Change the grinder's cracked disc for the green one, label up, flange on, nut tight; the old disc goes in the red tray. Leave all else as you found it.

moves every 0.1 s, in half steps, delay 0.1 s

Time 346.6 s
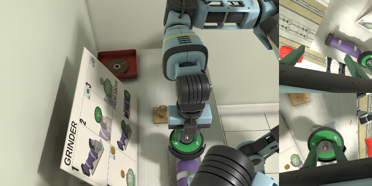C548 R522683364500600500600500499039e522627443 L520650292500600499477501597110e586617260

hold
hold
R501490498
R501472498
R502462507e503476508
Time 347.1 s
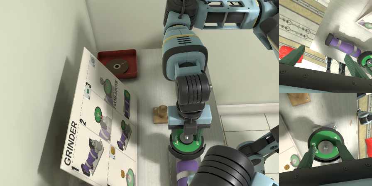C548 R522683364500600500600500499058e522627442 L520650292500600499477501597110e586617260

R504468520e503476518
R509480536500492500500
R511490552500478500500
R513496561501468498494
R514500564501466498500
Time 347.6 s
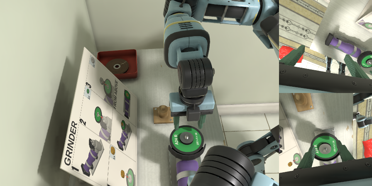C548 R524676372500600500600500507058e522623450 L520650292500600499477501597110e586617260

R515508565500464500500
R516516564500464500500
R515522563501464498500
R515530560501464498500
R514536557500464500500
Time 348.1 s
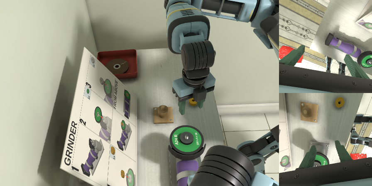C548 R528679389500600500591500540052e524626468 L520650292500600499477501597110e586617260

R513540556502464501500e516516553
R513540556503464500500
R514540554501464498500
R513540553500464500500
R513538553500464500500
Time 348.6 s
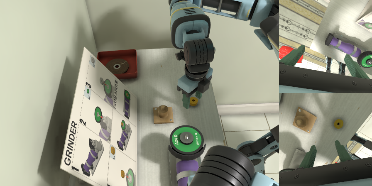C548 R532689405500600500572500569052e528632483 L520650292500600499477501597110e586617260

R511536549501464498500
R511532543501464498500
R509526536500464500500
R507522529502466501500
R504516520502474501500
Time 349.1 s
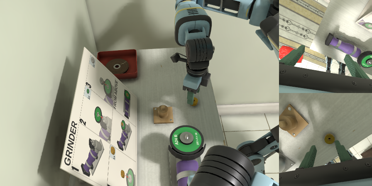C548 R534699418500600499544500590052e535638496 L520650292500600499477501597110e586617260

R503506508500488500500
hold
hold
hold
R500520500
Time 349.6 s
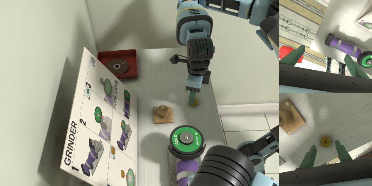C548 R535701420500600500533500595052e537639498 L520650292500600499477501597110e586617260

R500538500
R500540500e498514496
R500532500e498510496
R501522498500498500500e497504495
R500512500e498502496
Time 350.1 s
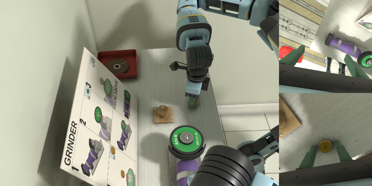C548 R535709420500600500533500594052e537642497 L520650292500600499477501597110e586617260

R500502500500500500500e500502500
R500500500
hold
R500500500500500500460
R500500500500500500460
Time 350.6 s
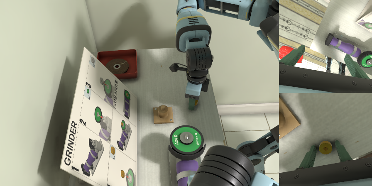C548 R535710420500600500532500595052e536643497 L520650292500600499477501597110e586617260

R500500500500500500460
R500500500500500500468
R500496500500498500500
R498470493500488500500
R494444479500478500500
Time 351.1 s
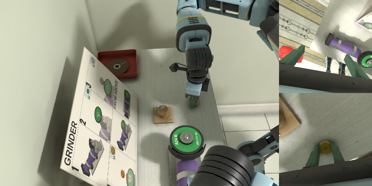C548 R535709420500600500531500595030e536643497 L520650292500600499477501597110e586617260

R489430454500474500500
R483430433500474500500
R481432421500472500500
R481434418500472500500e465458418
R479436417500472500500
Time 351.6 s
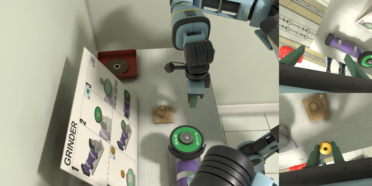C548 R531690404500600500506500600030e529635484 L520650292500600499477501597110e586617260

R479440417500474500500
R480448412500474500500
R477456407500472500500
R477474407500472500500
R477492410499474502500
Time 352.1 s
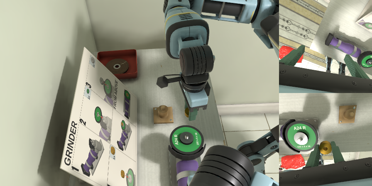C548 R526676380501600501479500598030e522626460 L520650292500600499477501597110e586617260

R481500423499474502500
R486502443499474502500
R492504469499484502500
hold
hold
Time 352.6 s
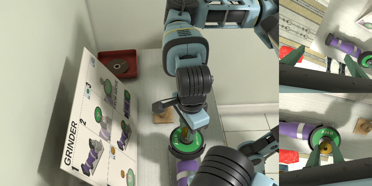C548 R522676364500600500460500592030e522626442 L520650292500600499477501597110e586617260

hold
hold
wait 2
R500504500
R500508500
R502508501
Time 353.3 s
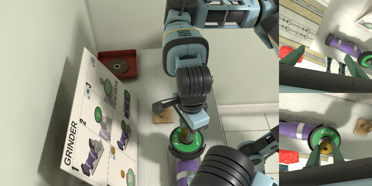C548 R522677364500600500461500592030e522627442 L520650292500600499477501597110e586617260

R500506500
R500504500
R500504500
R500508500
R500510500
